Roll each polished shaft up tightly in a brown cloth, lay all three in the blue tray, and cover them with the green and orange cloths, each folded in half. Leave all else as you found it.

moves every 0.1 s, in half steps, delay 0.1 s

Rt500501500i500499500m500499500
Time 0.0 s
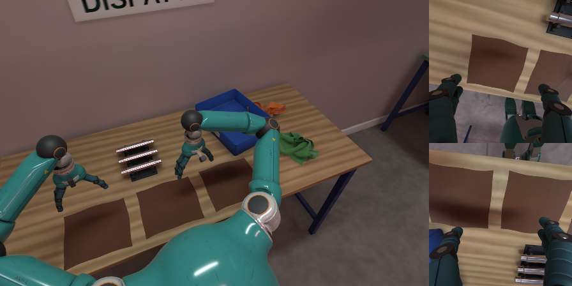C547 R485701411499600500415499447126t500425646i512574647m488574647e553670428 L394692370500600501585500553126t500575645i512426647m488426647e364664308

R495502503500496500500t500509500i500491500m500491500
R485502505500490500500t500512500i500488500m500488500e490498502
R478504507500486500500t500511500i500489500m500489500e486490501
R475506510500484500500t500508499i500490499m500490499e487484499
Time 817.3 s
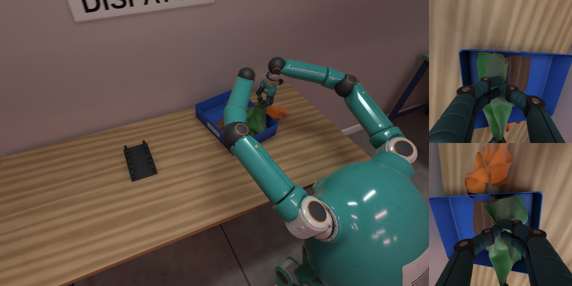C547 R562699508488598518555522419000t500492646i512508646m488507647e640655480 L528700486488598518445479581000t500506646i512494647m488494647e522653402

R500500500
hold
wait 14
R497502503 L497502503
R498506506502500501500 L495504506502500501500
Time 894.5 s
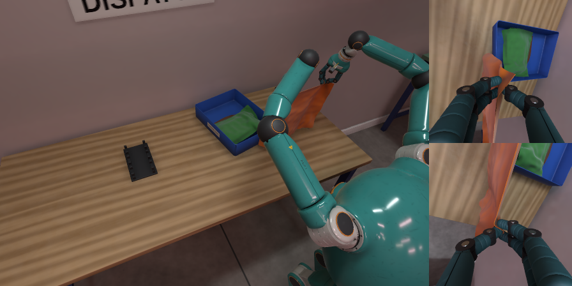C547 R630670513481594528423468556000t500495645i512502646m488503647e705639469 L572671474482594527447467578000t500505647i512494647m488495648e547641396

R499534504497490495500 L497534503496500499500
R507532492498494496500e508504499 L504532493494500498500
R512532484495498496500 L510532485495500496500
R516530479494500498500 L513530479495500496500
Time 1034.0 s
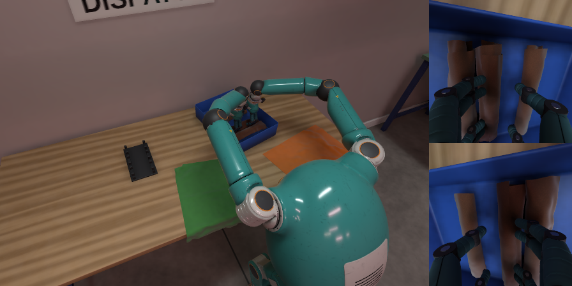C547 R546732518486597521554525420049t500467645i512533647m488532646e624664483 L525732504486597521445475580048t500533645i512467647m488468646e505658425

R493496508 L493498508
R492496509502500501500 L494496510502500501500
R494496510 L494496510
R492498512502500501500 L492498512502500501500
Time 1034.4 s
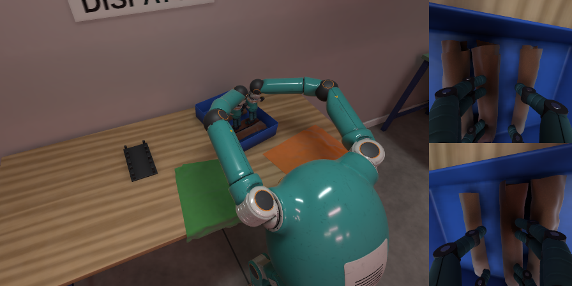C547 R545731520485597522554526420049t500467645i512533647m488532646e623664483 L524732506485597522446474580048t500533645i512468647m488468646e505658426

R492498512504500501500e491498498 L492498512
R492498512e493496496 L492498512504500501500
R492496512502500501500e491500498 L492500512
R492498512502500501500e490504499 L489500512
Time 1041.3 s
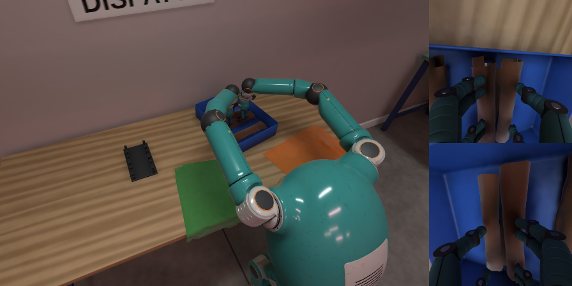C547 R533730525482595525555531422049t500467645i512533647m488533646e612667480 L513731510482595526445469577048t500533645i512468646m488468647e503659425

R492498512 L492502512502500501500
R492500512 L492502512
R491500511503500500500 L492502512m500499500
R492502512 L494504510
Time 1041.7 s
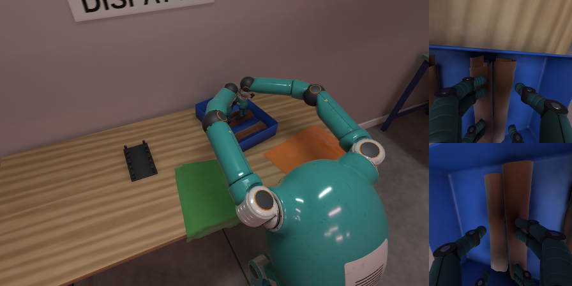C547 R531729527481595526555532423049t500467645i512533647m488533646e609668479 L511730513482595526445468577048t500533645i512468646m488469647e504661426

R494502510 L492504509502500501500
R495504509 L494504510i500500501m500498500
R495504509502500501500 L495502509
R495504509m500500501 L496502507i500499501m500497500
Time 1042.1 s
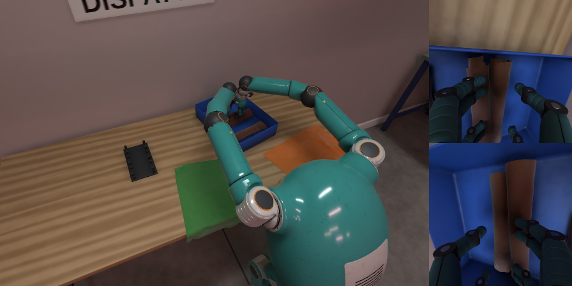C547 R530729529481595527555533423048t500467645i512532647m488532646e607669479 L510730514481594527446467577047t500533645i512469646m488469646e505662427

R496506507
hold
Rm500501501 L499502502m500498501
Li500498500
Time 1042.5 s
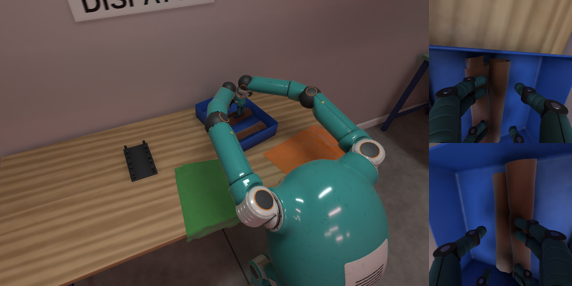C547 R529729530481594527554533423048t500467645i512532646m488531647e606669478 L509730515481594527446467577047t500533645i512469647m488468646e506663427

Ri500501500m500502501 Lm500498501
Rm500503500 Li500498500
hold
Ri500502500m500504500 Li500498500m500497501
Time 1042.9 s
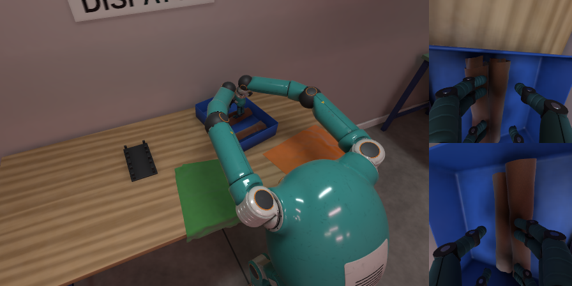C547 R529729530481594527554533423047t500467645i512531646m488531647e606669478 L509730515481594527446467577048t500533645i512468647m488468646e506663427

hold
Rm500504501
hold
Ri500502501m500504501
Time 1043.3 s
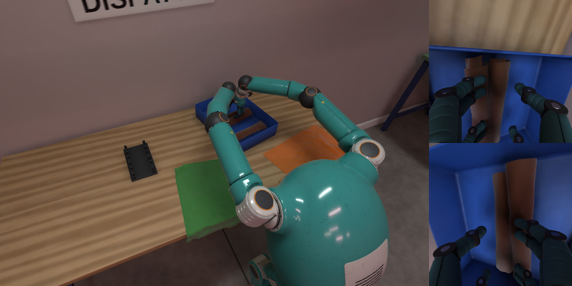C547 R529729530481594527554533423048t500467645i512532646m488532646e606669478 L509730515481594527446467577048t500533645i512468647m488468647e506663427

hold
hold
Rm500504501
hold
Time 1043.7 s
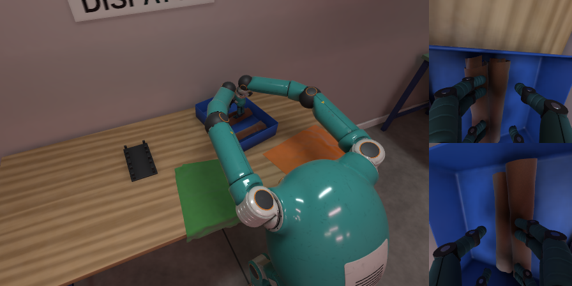C547 R529729530481594527554533423048t500467645i512533646m488532646e606669478 L509730515481594527446467577048t500533645i512467647m488468647e506663427

Lm500498500
hold
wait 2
Li500500501
Rm500504501
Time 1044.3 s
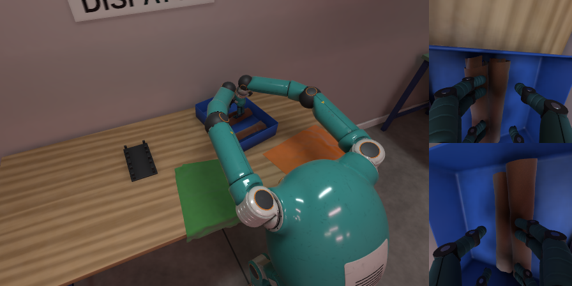C547 R529729530481594527554533423049t500467645i512533647m488532647e606669478 L509730515481594527446467577048t500533645i512467647m488468647e506663427

hold
Li500499500
hold
hold
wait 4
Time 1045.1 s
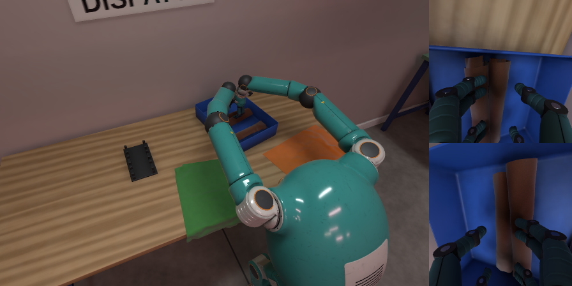C547 R529729530481594527554533423049t500467645i512533647m488533647e606669478 L509730515481594527446467577048t500533645i512468647m488468647e506663427

hold
Ri500501500 Li500499499
hold
hold
hold
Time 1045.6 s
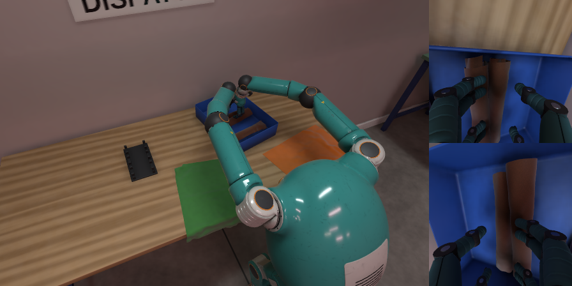C547 R529729530481594527554533423049t500467645i512533647m488533647e606669478 L509730515481594527446467577048t500533645i512468646m488468646e506663427

Li500500501
hold
Ri500500501
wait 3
Ri500501500
hold
Rm500503500
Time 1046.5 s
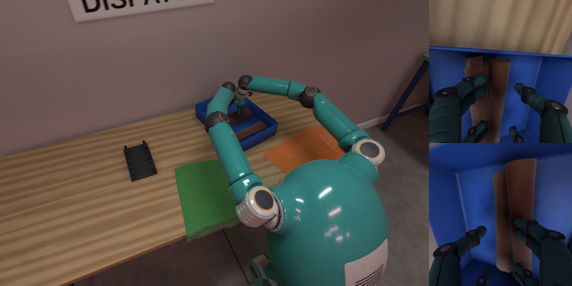C547 R529729530481594527554533423048t500467645i512532647m488533647e606669478 L509730515481594527445467577048t500533645i512468647m488468646e506663427

hold
hold
Ri500501500
Rm500503501
Ri500502500 Lm500498501
hold
Li500500499
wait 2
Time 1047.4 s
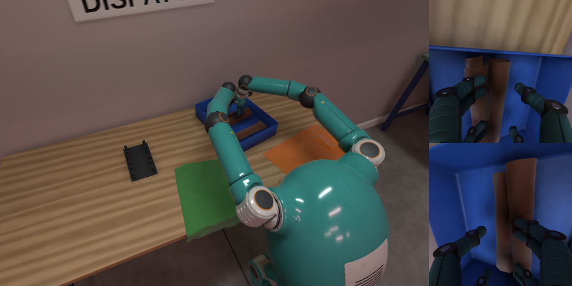C547 R529729530481594527554533423049t500467645i512532647m488533646e606669478 L509730515481594527445467577048t500533645i512468647m488468647e506663427

Li500500501
Li500500501
Lm500498500
hold
R502506501
R502500501 L502496501
R503494500 L502488501
R504484498500502500500 L503480500500502500500
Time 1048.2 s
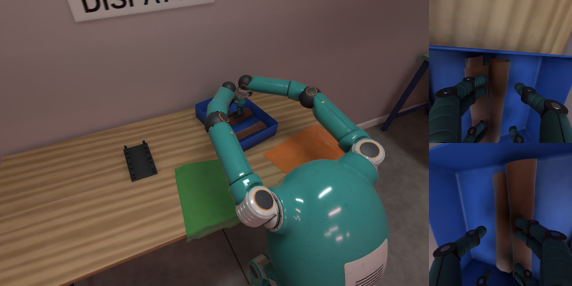C547 R529728530481594527554533423050t500467645i512533647m488534647e606669478 L509729515481595527446467577048t500533645i512468647m488467647e506663427

R505478497498504499500i500499500m500500501 L504476498m500501500
R508480494m500498500 L507480495498502499500
R511486491498502499500m500497499 L509486492497502497500
R516488488497500497500 L515490489
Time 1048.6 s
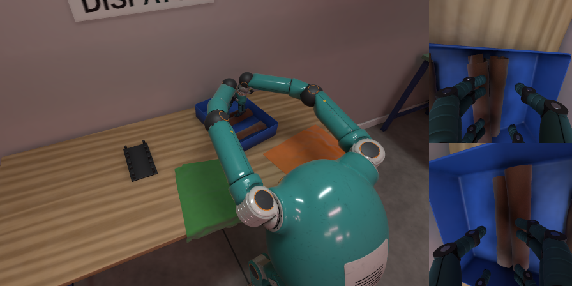C547 R531724529482595527553532421049t500467645i512533647m488534647e608666479 L511725514482595526446469578048t500533645i512468647m488467647e506660426

R520490483495500496500 L520490483497500497500
R527492476494500498500e530478508 L525490477495500496500
R529494473494500498500 L529492473495500496500
R532494472495500496500 L532496470494500498500
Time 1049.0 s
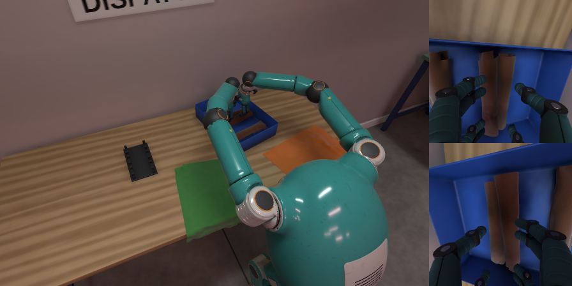C547 R537722524484596523554528421048t500467645i512533647m488532646e614662480 L516723510484596524446472579048t500533645i512468647m488468647e504657425

R532496470495500496500 L534496471494500498500
R532500470494500498500 L531500471495500496500
R531502471 L531502471497500497500
R528502471497500497500 L529502473497500497500
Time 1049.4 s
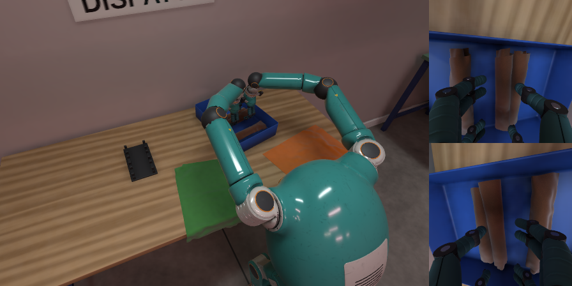C547 R544722517486597521554525420048t500467645i512533647m488532646e622659482 L523723503486597521445475580048t500533645i512468647m488468647e503653423

R528504471495500496500 L529504473497500497500
R527506473e528488501 L525506474497500497500
R524506476496500499500e526490501 L524506476496500499500
R521506479496500499500e517492502 L521506479496500499500
